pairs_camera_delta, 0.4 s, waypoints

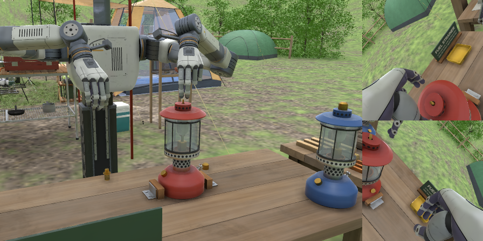R -244 -47 1021, -2 97 26, 67 21 -71, 17, tips 15 31 124, 21 63 125, 4 63 125, -12 64 122, -28 66 109. L 8 -92 1077, -2 97 25, -3 -26 97, 78, tips 14 0 124, 24 -93 125, 7 -93 126, -10 -41 65, -22 -39 59. Base. Camera 524, 2 -97 -26

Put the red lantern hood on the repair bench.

R: position x=+0 y=+0 z=+0 grip=+1 thumb thumb_x=+0 thumb_y=+0 thumb_z=+0 index index_x=+0 index_y=+0 index_z=-1 middle middle_x=+0 middle_y=+0 middle_z=+0 ring ring_x=+0 ring_y=+0 ring_z=+0 | L: position x=-1 y=+38 z=+11 rotation rx=+0.0 ry=-0.5 rz=-0.1 grip=-15 thumb thumb_x=+1 thumb_y=-8 thumb_z=+0 index index_x=+0 index_y=+9 index_z=+0 middle middle_x=+0 middle_y=+9 middle_z=+0 ring ring_x=+0 ring_y=+0 ring_z=+0 little little_x=+1 little_y=+0 little_z=+0 | base forward=+0 left=+0 turn_left=+0.0
